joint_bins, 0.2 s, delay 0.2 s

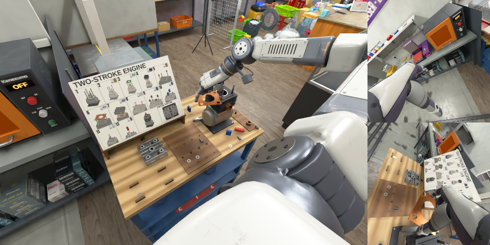R joints 33 104 -49 102 130 -48 -68, 423 -503 254, 9 -11 -99, 63 77 -2, 61, tips 15 -5 125, 15 96 125, 6 45 63, -10 42 56, -22 42 51. L joints -7 88 55 110 93 -100 19, 394 467 515, 0 0 -100, -100 0 0, 96, tips 15 12 123, 21 -106 124, 4 -106 125, -13 -107 122, -28 -104 102. Torso joints 774. Base. Head -44 47. Camera 107 -56 686, 49 -48 -73, -70 -72 0

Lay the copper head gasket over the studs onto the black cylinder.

142 95 151 73 103 68 96 121 128 128 128 128 128 128 128 128 128 128 128 128 128 128 128 128 128 128 128 128 128 128 255 128 128 128 128 128 128 128 128 128 128 128 128 128 128 128 128 128 128 128 128 128
